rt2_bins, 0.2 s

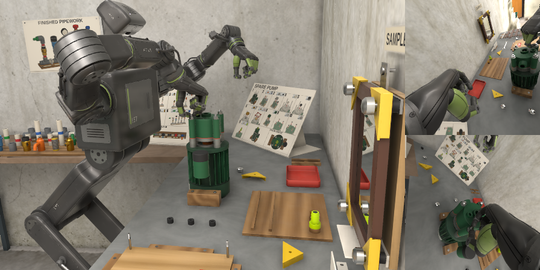R 300 -38 260, -1 1 -100, 55 84 0, 2, tips 18 35 106, 19 58 108, 7 44 64, -10 41 57, -21 41 52. L 371 297 338, 0 -26 -97, -82 55 -15, 8, tips 18 -30 106, 18 -64 108, 6 -44 74, -10 -40 66, -22 -39 60. Base. Camera 723 -1034 487, -36 90 -25, 93 36 -5

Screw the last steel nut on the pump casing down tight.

0 128 128 128 128 128 58 255 128 128 128 128 128 128 128 128 128 128 128 128 128 129 127 128 128 128 128 128 128 232 128 128 128 128 128 128 128 128 128 128 128 128 128 128 128 128 128 128
